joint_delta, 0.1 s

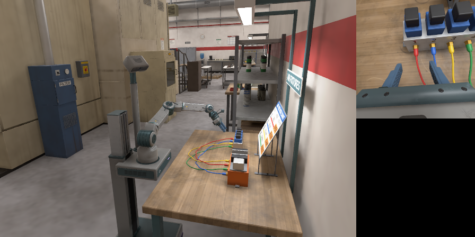R joints 93 -68 108 69 45 49 33, 554 527 130, 60 0 -80, -2 -100 -2, 59. Torso joints 542. Base. Camera 698 -1443 800, -26 92 -28, 96 26 -3

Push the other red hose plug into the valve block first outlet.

R432538464545477531512500 B500500500
